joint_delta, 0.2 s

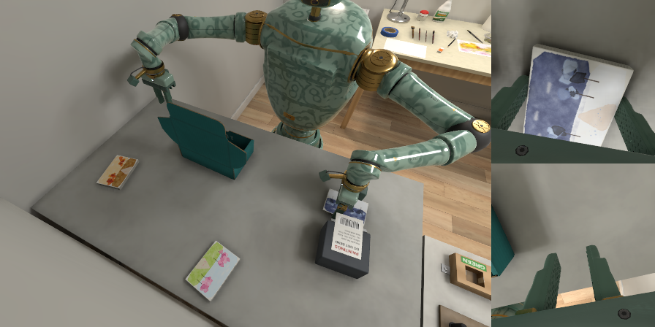R joints 100 57 -76 95 136 -129 73, 532 -343 139, -1 -1 -100, 19 -98 1, 30. L joints 84 76 -81 119 110 -100 -4, 432 368 14, 3 1 -100, -98 -22 -3, 90. Torso joints 229. Base. Camera 901 348 707, -47 -38 -80, -63 78 0

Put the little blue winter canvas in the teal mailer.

R501499499499500499501500 L499494500485511499489493
